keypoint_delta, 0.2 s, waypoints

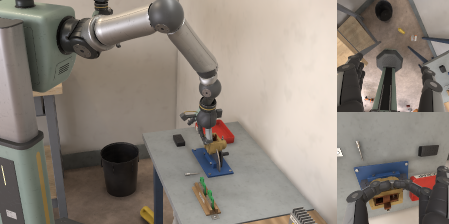R 138 817 1368, -4 98 18, -27 -18 95, 4, tips 0 -13 128, 23 97 134, 0 9 130, -23 97 134. L -284 595 1840, 0 100 0, 92 0 -40, 126, tips 0 76 145, 23 -74 147, 0 -74 147, -23 -74 147. Base. Camera 912, 0 46 89, 100 -1 0

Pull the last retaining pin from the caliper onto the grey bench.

R490499497498500504500502495t500522484i500493505m500468470r500493505 L500500500501500500501500500 B500500500
